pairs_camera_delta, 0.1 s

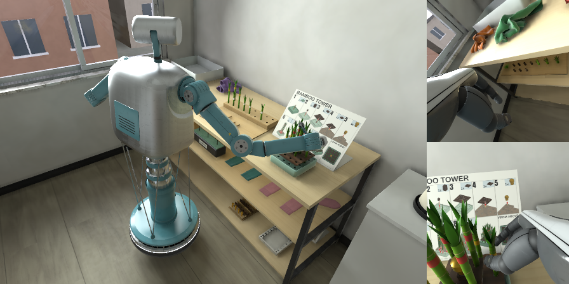R 467 8 1272, -15 18 97, 98 -12 17, 12, tips 15 28 124, 15 66 126, 7 43 69. L -500 -326 1880, -2 82 57, -6 57 -82, 12, tips 15 -27 124, 15 -67 125, 6 -43 74. Base. Camera 879, 2 -82 -57

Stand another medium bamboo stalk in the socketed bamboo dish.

R: position x=+3 y=-1 z=-14 grip=+1 thumb thumb_x=+0 thumb_y=-1 thumb_z=+0 index index_x=+0 index_y=+0 index_z=+0 middle middle_x=+0 middle_y=+0 middle_z=+2 | L: grip=+1 thumb thumb_x=+0 thumb_y=+0 thumb_z=+0 index index_x=+0 index_y=+1 index_z=+0 middle middle_x=+0 middle_y=+0 middle_z=+0 | base forward=+0 left=+0 turn_left=+0.0
